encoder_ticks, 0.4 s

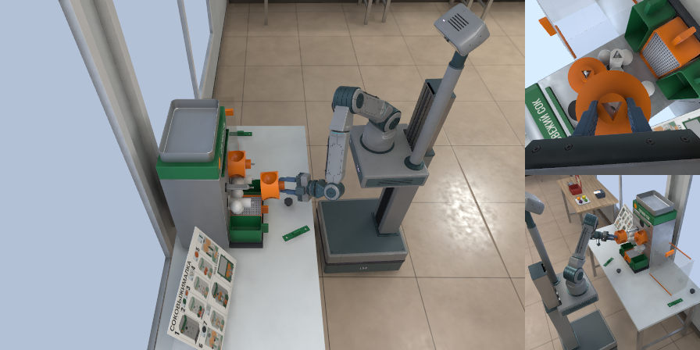R joints -33 46 26 108 79 -85 81, 546 300 312, 87 -41 -29, -7 47 -88, 41. Torso joints 598. Base. Camera 662 1308 1547, -2 -65 -76, -100 4 -1
1674,2568,2348,3280,2943,1079,2970,41,598,0,0,2048

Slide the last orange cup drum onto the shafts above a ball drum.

1642,2600,2328,3227,2919,1036,3005,1,598,0,0,2048
